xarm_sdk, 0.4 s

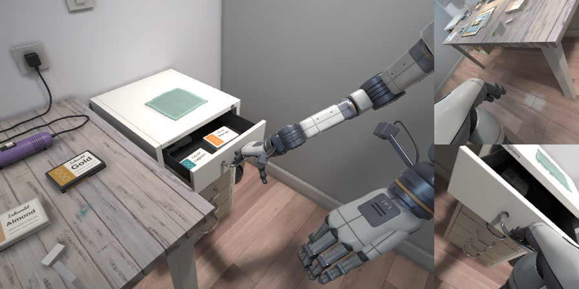R 321 -412 30, 0 -2 -100, 55 -83 2, 96, tips 15 -12 123, 21 110 123, 4 106 125, -13 107 122, -28 105 102. L 324 -19 236, 0 0 -100, -100 0 0, 96, tips 15 12 123, 21 -106 124, 4 -106 125, -13 -107 122, -28 -104 102. Camera 569 146 640, -18 -75 -63, -97 24 0
right.set_servo_cartesian([321.0, -412.2, 30.2, 179.1, 0.4, 33.7])
right.set_gripper_position(850)
right.move_thumb(15.0, -12.0, 123.1)
right.move_index(21.0, 109.9, 122.6)
right.move_middle(3.9, 106.3, 125.3)
right.move_ring(-12.5, 106.7, 121.6)
right.move_little(-28.1, 104.8, 102.0)
left.set_servo_cartesian([324.1, -18.7, 235.7, 179.9, 0.0, -90.0])
left.set_gripper_position(850)
left.move_thumb(15.1, 12.0, 123.1)
left.move_index(21.1, -105.7, 124.2)
left.move_middle(4.0, -106.2, 125.3)
left.move_ring(-12.5, -106.9, 121.6)
left.move_little(-28.2, -104.4, 102.2)

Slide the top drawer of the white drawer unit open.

right.set_servo_cartesian([272.8, -338.2, 27.8, 179.9, 0.5, 33.7])
right.move_index(21.0, 99.6, 125.9)
right.move_little(-28.2, 104.3, 102.2)
left.set_servo_cartesian([324.2, -18.9, 236.4, 180.0, 0.0, -90.0])
